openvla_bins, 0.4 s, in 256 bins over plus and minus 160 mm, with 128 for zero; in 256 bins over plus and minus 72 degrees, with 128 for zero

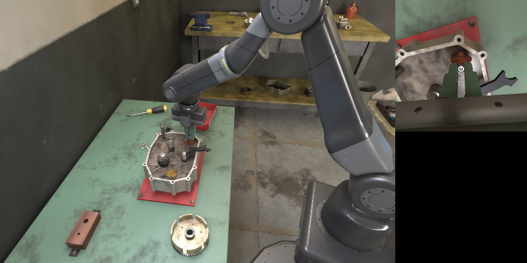R -27 15 854, 1 77 63, 94 21 -27, 9. Camera 676, -1 -77 -64

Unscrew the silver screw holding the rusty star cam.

128 128 128 127 65 77 0
